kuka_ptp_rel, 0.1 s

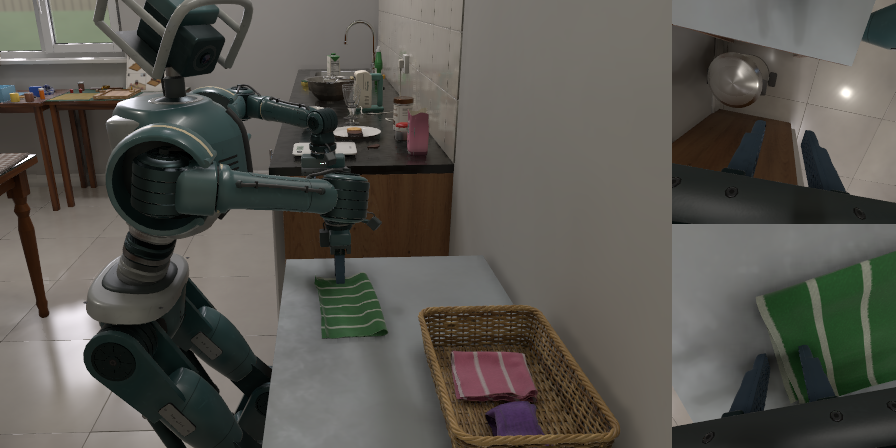R joints 80 -13 -105 80 82 -78 92, 338 137 773, 1 -5 -100, 5 -100 5, 33. L joints 105 90 -109 133 87 -87 -48, 301 349 891, 0 0 -100, -100 1 0, 40. Torso joints 342. Base. Camera 318 -1151 1395, 1 93 -36, 100 -1 -1

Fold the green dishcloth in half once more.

R: PTP_REL {A1 0.04, A2 -0.05, A3 -0.06, A4 -0.20, A5 0.19, A6 -0.40, A7 -0.15}
R: GRIP(19.4)
L: PTP_REL {A1 0.00, A2 -0.07, A3 0.00, A4 -0.03, A5 0.01, A6 0.00, A7 0.04}
